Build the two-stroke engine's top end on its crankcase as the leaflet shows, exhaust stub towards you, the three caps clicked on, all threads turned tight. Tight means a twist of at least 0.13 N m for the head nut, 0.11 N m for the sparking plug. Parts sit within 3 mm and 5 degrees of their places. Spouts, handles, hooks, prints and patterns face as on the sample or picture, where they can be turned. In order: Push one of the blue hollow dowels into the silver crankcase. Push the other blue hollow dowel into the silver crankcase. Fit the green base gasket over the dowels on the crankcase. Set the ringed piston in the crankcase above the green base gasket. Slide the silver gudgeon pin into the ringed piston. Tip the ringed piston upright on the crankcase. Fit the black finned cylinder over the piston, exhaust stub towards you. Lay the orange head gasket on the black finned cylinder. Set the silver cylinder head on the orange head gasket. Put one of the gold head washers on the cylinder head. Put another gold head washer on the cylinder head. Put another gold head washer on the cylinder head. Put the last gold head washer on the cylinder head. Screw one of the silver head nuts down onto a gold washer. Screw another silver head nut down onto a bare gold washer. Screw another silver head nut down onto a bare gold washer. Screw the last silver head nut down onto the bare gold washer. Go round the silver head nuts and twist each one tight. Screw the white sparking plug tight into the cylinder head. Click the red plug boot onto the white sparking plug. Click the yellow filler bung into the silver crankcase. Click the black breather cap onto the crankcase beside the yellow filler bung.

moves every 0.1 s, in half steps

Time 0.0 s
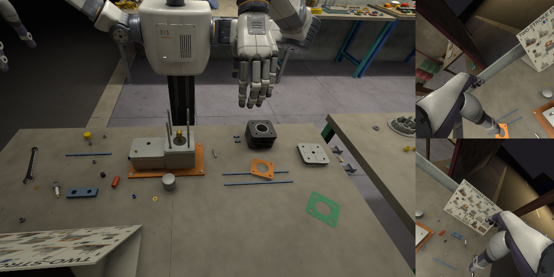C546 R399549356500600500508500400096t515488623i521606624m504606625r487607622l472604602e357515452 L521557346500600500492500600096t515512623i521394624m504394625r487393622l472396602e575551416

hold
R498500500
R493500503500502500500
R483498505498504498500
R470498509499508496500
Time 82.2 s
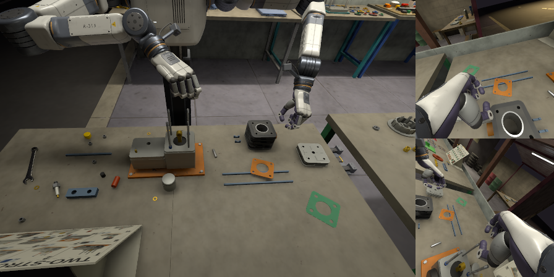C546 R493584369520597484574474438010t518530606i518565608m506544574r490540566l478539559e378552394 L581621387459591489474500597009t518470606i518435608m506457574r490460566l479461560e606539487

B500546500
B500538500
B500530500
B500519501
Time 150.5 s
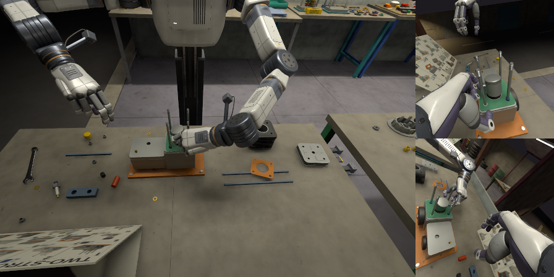C546 R431589355513599489575483436052t515513625i524580626m506580625r490540566l479540560e352542437 L490623362477585547597514522035t515488611i515418611m507456574r490460566l479461559e566577413

hold
Li505514499
Li502504500
Li503504500
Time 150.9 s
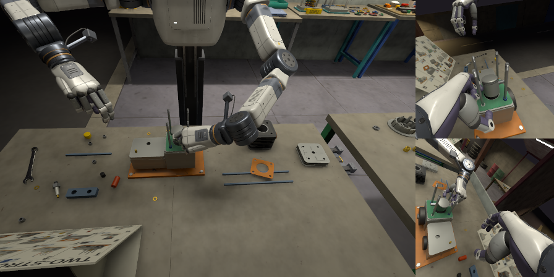C546 R432588355513599489575483436052t515513625i524580626m506580625r490540566l479540560e352542437 L490622364478585547597515519033t515488611i516424611m507456574r490460566l479461559e566577413

Li503503500
Li503502501
Li503502501
L494500509i503502501
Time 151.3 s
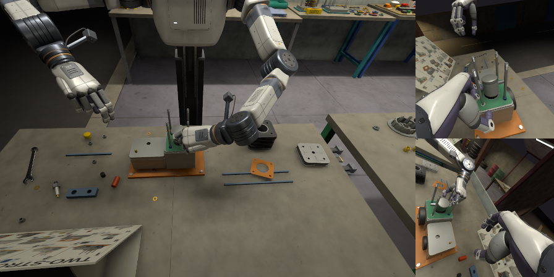C546 R432588355513599489575483436052t515513625i524580626m506580625r490540566l479540560e352542437 L491622364478585547597515519034t515488611i515422611m507456574r490460566l479461559e567577413

L495500493i503501501
L498500477i503500501
L500498467i501499501
L501500474i498497500
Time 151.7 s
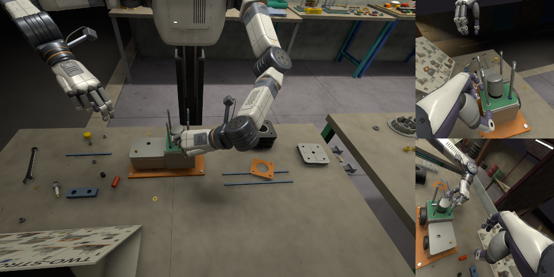C546 R431588356513598488575483436052t515513625i524580626m506580625r490540566l479540560e352542437 L490622359479585548597515516034t515488611i518422613m507456574r490460566l479461559e560575410

Li497496500
L502500498
hold
hold
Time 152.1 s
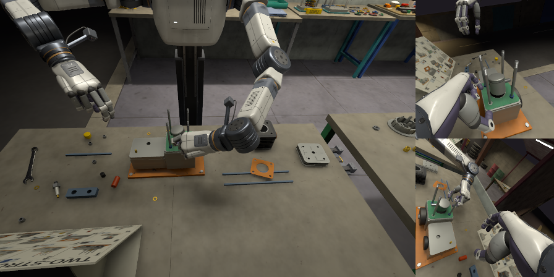C546 R432588356513598488575483436052t515513625i524580626m506580625r490540566l479540560e352542437 L491622359479585548598515516035t515488611i515419612m507456574r490460566l479461559e558575409

hold
R478530531490494508500 L499500504
R458558563481488517500 L500500512
R460568582474486522500 L501498518
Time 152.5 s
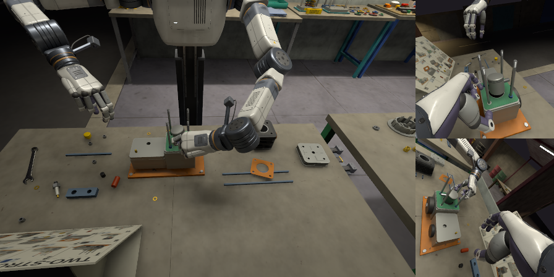C546 R427594362508598482578483440052t515513625i524580626m506580625r490540566l479540560e349543445 L491623360479585548598515516035t515488611i515419612m507456574r490460566l479461559e560575410

R481564580473486524500 L499496518e521502506
R524556568476484522500 L502500513e518500503
R565548555476484522500 L501502506
R593538548476484522500 L502502502
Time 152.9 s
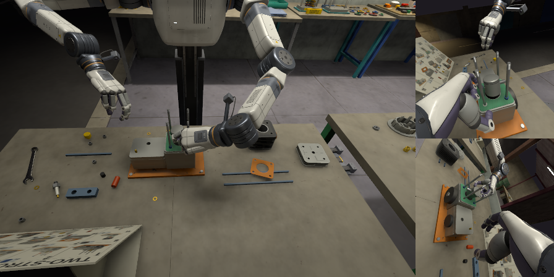C546 R433607377494592462588487454051t515513625i524580626m506580625r490540566l479540560e347544451 L491622363479585548598515516035t515488611i515419612m507456574r490460566l479461559e563576411

R601532545476486522500e528544428 L501502504
R604530544474486520500e542560416 L499500504
R606530542472486519500e560574407
R606530542474486520500 L500500500
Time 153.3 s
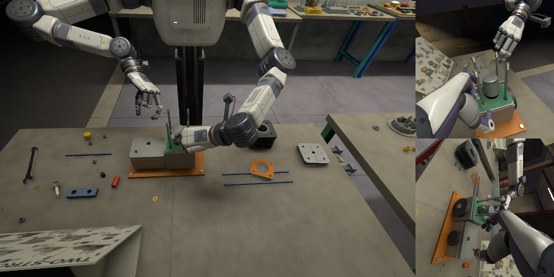C546 R455613386485582445593493465051t515513625i524580626m506580625r490540566l479540560e356556434 L491622363479585548598515516035t515488611i515419612m507456574r490460566l479461559e564576411

R603528539476486520500
R592528529478488518500
R574528516481492515500
R544522494488494508500e551532469
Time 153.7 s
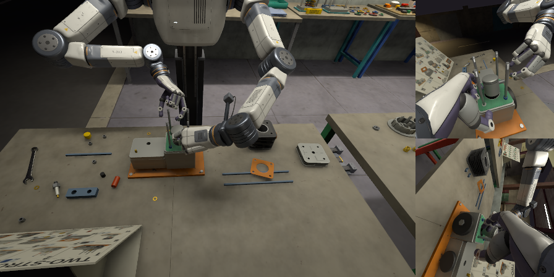C546 R472618391481571433596500473051t515513625i524580626m506580625r490540566l479540560e375574419 L491622363479585548598515516035t515488611i515419612m507456574r490460566l479461559e564576411

R516516479
R500506480
hold
hold
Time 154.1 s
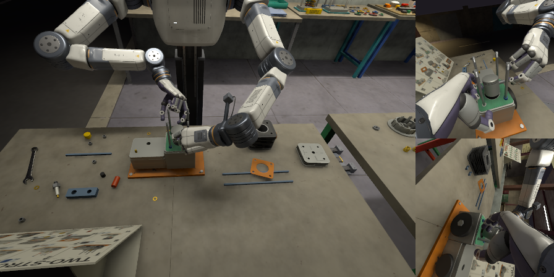C546 R473620388481571432596500474051t515513625i524580626m506580625r490540566l479540560e377574417 L491622363479585548598515516035t515488611i515419612m507456574r490460566l479461559e564576411

R500500500
hold
R501502496
R501502492
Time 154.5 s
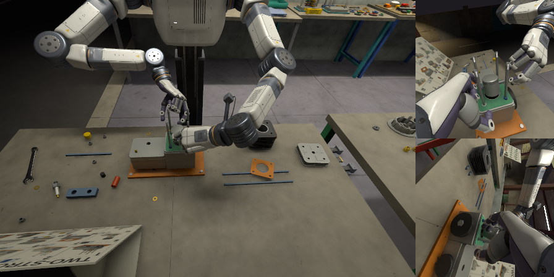C546 R473620387481571432596500474051t515513625i524580626m506580625r490540566l479540560e377574417 L491622363479585548598515516035t515488611i515419612m507456574r490460566l479461559e564576411

R501500492
R501500492
R501500492
R502500490
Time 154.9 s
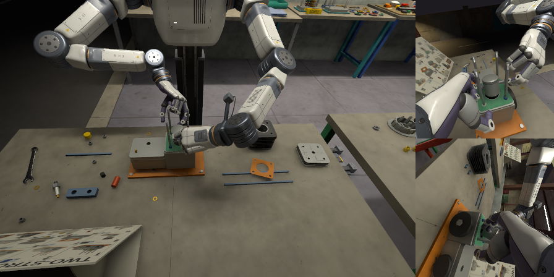C546 R473620386481571432596500474051t515513625i524580626m506580625r490540566l479540560e377574417 L491622363479585548598515516035t515488611i515419612m507456574r490460566l479461559e564576411

R502500490
R501500492
R501500492
R501500492
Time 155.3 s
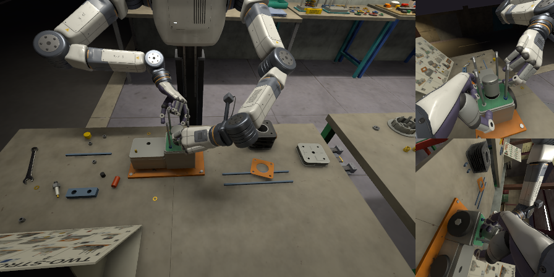C546 R474620384481571432596500474051t515513625i524580626m506580625r490540566l479540560e377574417 L491622363479585548598515516035t515488611i515419612m507456574r490460566l479461559e564576411

R501498492
R499498492 Li500500499
R499500492
hold
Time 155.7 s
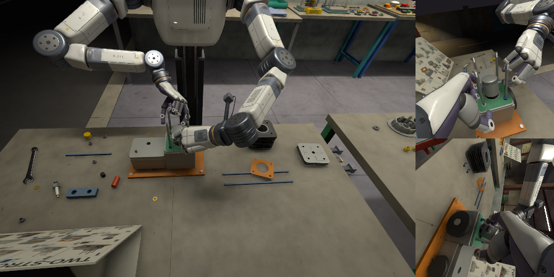C546 R474620383482571432597500474050t515513625i524580626m507578625r490540566l479540560e377573416 L491622363479585548598515516035t515488611i515419612m507456574r490460566l479461559e564576411

Rm499503501
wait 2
R497500495m498504501 L500502500
Rm498505501 L498500502
L500500502
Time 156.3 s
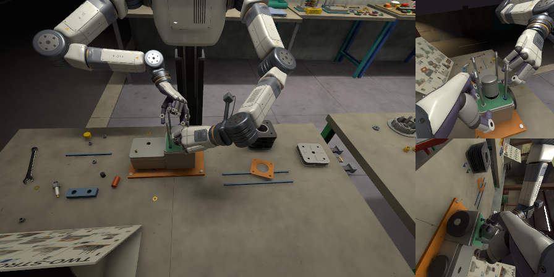C546 R474620383482571432597500474051t515513625i524580626m507579625r490540566l479540560e377573416 L491622364479585548598515516035t515488611i515419611m507456574r490460566l479461559e564576411

hold
L502500500
Rm499505501 L502498500i500500501
L502500500
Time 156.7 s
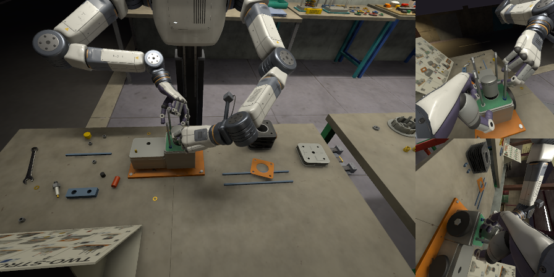C546 R474620383482571432597500474051t515513625i524580626m506579625r490540566l479540560e377573416 L491622364479585548598515516036t515488611i515418612m507456574r490460566l479461559e565576412

L502502498
Rm498505501 Li500502500
L500502500
L498502500
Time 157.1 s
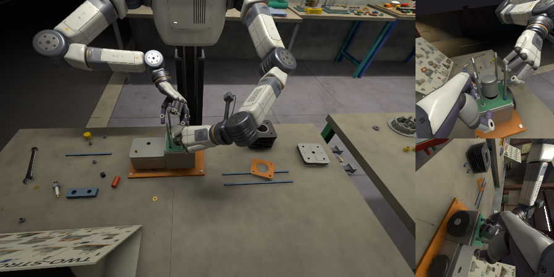C546 R474620383482571432597500474051t515513625i524580626m506579625r490540566l479540560e377573417 L491622364479585548598515516036t515488611i515418612m507456574r490460566l479461559e565576412

R499500494m499505501 Li501502500
Rm499506501
Li501502500
hold
hold
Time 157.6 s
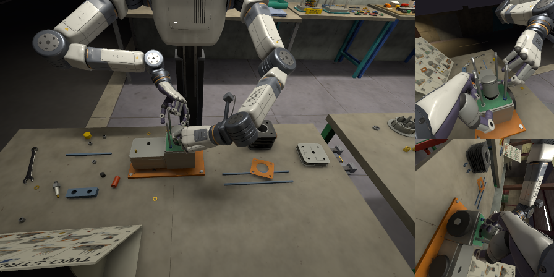C546 R474620383482571432597500474053t515513625i524580626m505583626r490540566l479540560e377573416 L491622364479585548598515516035t515488611i516419612m507456574r490460566l479461559e564576412

Rm500499500 L498502500
Rm501496500 L496502499
R500500502 L496500501
L497500504i499499500
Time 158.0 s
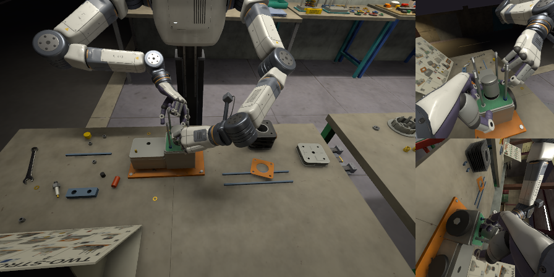C546 R474620383481571432596500474052t515513625i524580626m506582626r490540566l479540560e377573416 L490622364479585548598515516034t515488611i516420612m507456574r490460566l479461559e564576412

R500500502 L499500506
Rm500499499
L501500504i500499500
Lm499500500
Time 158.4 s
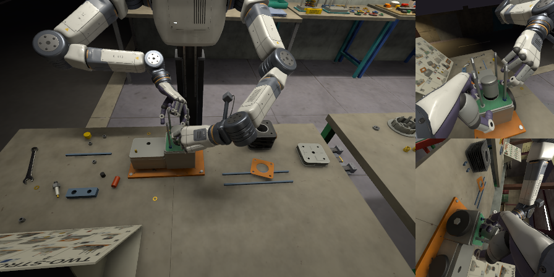C546 R474620383481571432596500474051t515513625i524580626m506580625r490540566l479540560e377573417 L490622364479585548598515516035t515488611i515419612m507456574r490460566l479461559e565577412

L502498502
R502498502 L504496503
hold
L504496503m500501501
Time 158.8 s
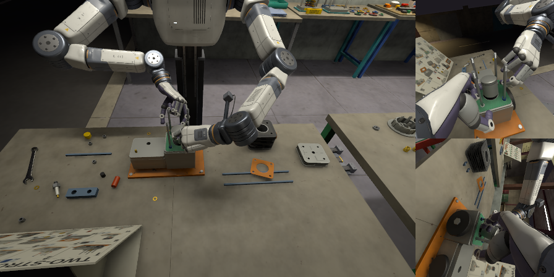C546 R474620383481571432596500474051t515513625i524580626m506580625r490540566l479540560e377573416 L491622364479585548598515516035t515488611i515418612m506456574r490460566l479461559e565577412

R500498500
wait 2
Lm501500500
hold
R500500498 L498500502i501501500
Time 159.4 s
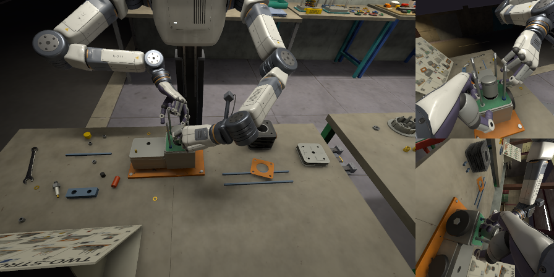C546 R474619383481571432596500474051t515513625i524580626m506580625r490540566l479540560e377573416 L491621364479585548598515516035t515488611i515418612m507457575r490460566l479461559e565576412

R501502494 L496500499m500500499
R503502492 L497502495
R501502492 L497502493
R501502494
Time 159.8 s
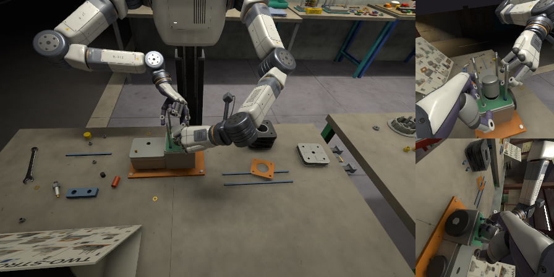C546 R474620381481571432596500474051t515513625i524580626m506580625r490540566l479540560e378573416 L490622364479585548598515516035t515488611i516419612m507457574r490460566l479461559e564576411

R501500494 Li499500500
R501500494 L500500498
hold
R500500498
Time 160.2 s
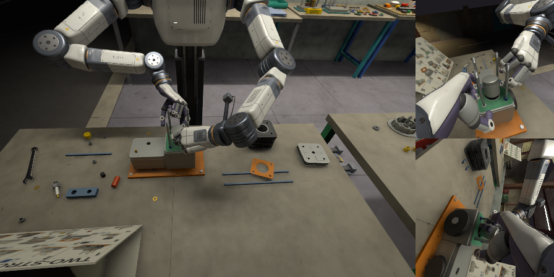C546 R474620380481571432596500474051t515513625i524580626m506580625r490540566l479540560e378573416 L490622363479585548598515516035t515488611i515419612m507457574r490460566l479461559e563576411

R500500498
hold
hold
Rm500501501
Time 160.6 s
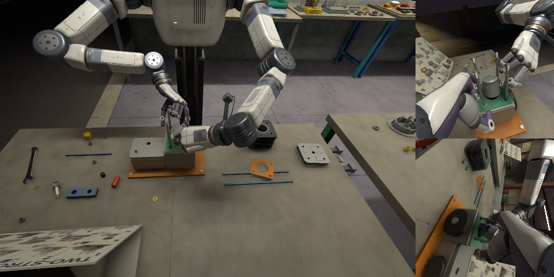C546 R474620380482571432597500474051t515513625i524580626m506579625r490540566l479540560e378573416 L490622363479585548598515516035t515488611i515419612m507457574r490460566l479461559e563576411

hold
hold
hold
hold
